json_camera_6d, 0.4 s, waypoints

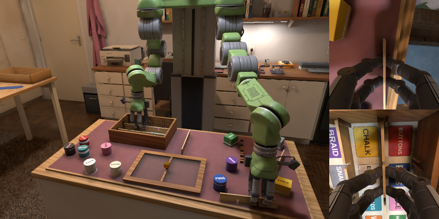R -120 79 1098, 2 91 41, 31 -39 87, 0, tips 18 -7 146, 18 7 146, -18 7 146, -18 -7 146. L 278 263 664, 1 96 29, -23 29 -93, 0, tips 18 7 146, 18 -8 146, -18 -7 146, -18 8 146. Base. Camera 1374, -3 -92 -40
{"right": {"position": [-0.120, 0.079, 1.098], "rotation": [-0.950, -0.105, 0.295, 0.312, -0.393, 0.865], "gripper": 0.000, "thumb": [0.018, -0.007, 0.146], "index": [0.018, 0.007, 0.146], "middle": [-0.018, 0.007, 0.146], "ring": [-0.018, -0.007, 0.146]}, "left": {"position": [0.278, 0.263, 0.664], "rotation": [0.972, 0.058, -0.227, -0.234, 0.287, -0.929], "gripper": 0.000, "thumb": [0.018, 0.007, 0.146], "index": [0.018, -0.008, 0.146], "middle": [-0.018, -0.007, 0.146], "ring": [-0.018, 0.008, 0.146]}, "base": [0.000, 0.000, 0.000]}

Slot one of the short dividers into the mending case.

{"right": {"position": [-0.120, 0.079, 1.098], "rotation": [-0.950, -0.104, 0.295, 0.312, -0.392, 0.866], "gripper": 0.001, "thumb": [0.018, 0.003, 0.141], "index": [0.018, -0.009, 0.138], "middle": [-0.018, -0.008, 0.138], "ring": [-0.018, 0.008, 0.138]}, "left": {"position": [0.278, 0.261, 0.663], "rotation": [0.972, 0.062, -0.225, -0.233, 0.290, -0.928], "gripper": 0.000, "thumb": [0.018, -0.007, 0.140], "index": [0.018, 0.013, 0.136], "middle": [-0.018, 0.014, 0.135], "ring": [-0.018, -0.012, 0.136]}, "base": [0.000, 0.000, 0.000]}
